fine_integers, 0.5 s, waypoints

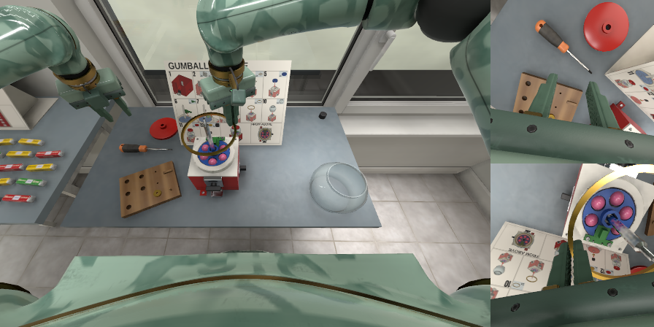R 483 33 234, 0 0 -100, -49 87 0, 6. L 523 366 220, 17 11 -98, 48 -88 -1, 40. Base. Head 0 60. Camera 157 -1 557, 50 0 -86, -1 -100 0
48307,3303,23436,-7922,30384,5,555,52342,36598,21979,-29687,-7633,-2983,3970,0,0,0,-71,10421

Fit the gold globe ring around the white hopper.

48471,2957,15939,-7990,30343,44,0,52347,36639,21954,-29691,-7637,-2978,3970,22,-11,2,-70,10421
